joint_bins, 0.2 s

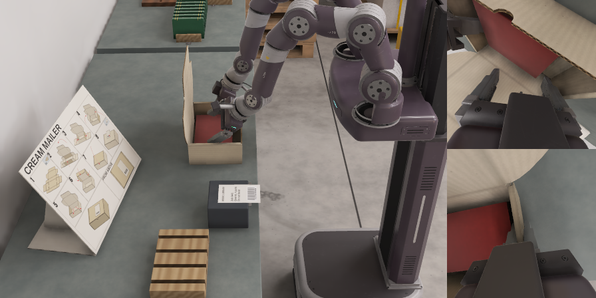R joints -6 33 43 87 14 -12 -8, 525 -151 32, 47 0 -88, 0 -100 0, 13. L joints -15 20 56 86 -22 -30 -130, 522 21 91, 62 -36 -69, -1 88 -47, 91. Torso joints 718. Base. Camera 439 1548 1103, 3 -81 -58, -100 -1 -3

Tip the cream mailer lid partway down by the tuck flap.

128 128 128 128 127 127 129 72 141 106 119 156 93 123 158 241 128 128 128 128
